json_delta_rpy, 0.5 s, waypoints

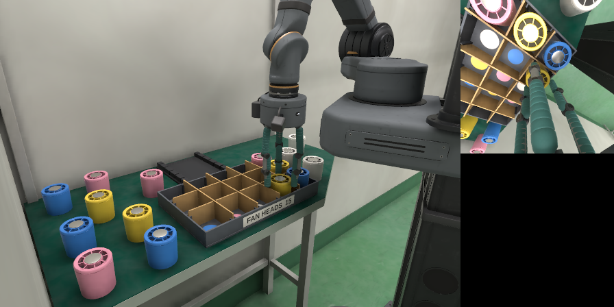R 252 112 66, 0 -1 -100, -52 -85 1, 56. Base. Camera 10 747 389, 48 -80 -36, -86 -51 -1

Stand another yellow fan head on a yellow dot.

{"arm": {"position": {"x": 0.2, "y": 0.0, "z": -1.0}, "rotation": {"roll": 0.0, "pitch": 0.0, "yaw": 0.1}, "grip": 0.55}}
